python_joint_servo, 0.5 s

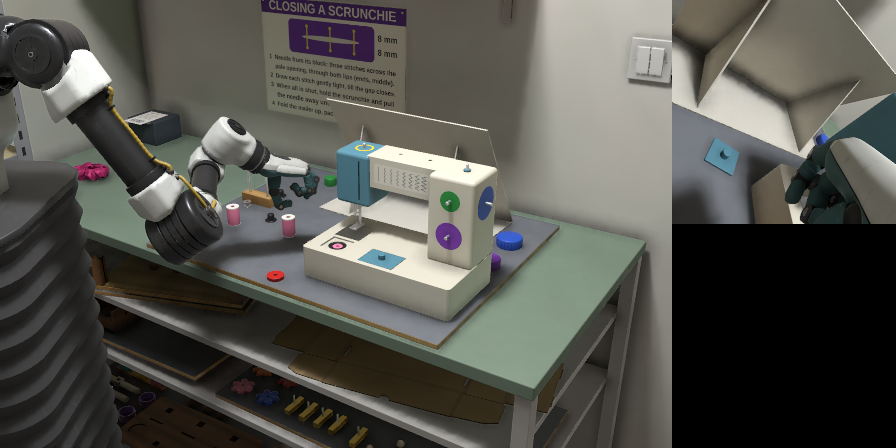R joints -11 34 108 -15 -81 70, 371 -500 925, 4 -24 -97, 51 -83 23, 15, tips 18 26 106, 18 68 107, 7 44 74, -10 40 66, -21 39 60. Torso joints 431. Base. Camera -1099 -728 1570, 90 9 -42, 9 -100 -2
arm.servo_j([-0.188, 0.600, 1.890, -0.265, -1.410, 1.220])
arm.gripper.move(0.015)
arm.move_thumb(0.018, 0.026, 0.106)
arm.move_index(0.018, 0.068, 0.107)
arm.move_middle(0.007, 0.044, 0.074)
arm.move_ring(-0.010, 0.040, 0.066)
arm.move_little(-0.021, 0.039, 0.060)
torso.move(0.431)
base.move(0.000, 0.000, 0.000)

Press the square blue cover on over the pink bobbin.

arm.move_thumb(0.017, 0.026, 0.106)
arm.move_index(0.017, 0.068, 0.108)
arm.move_middle(0.007, 0.044, 0.073)
base.move(0.016, 0.005, 0.000)
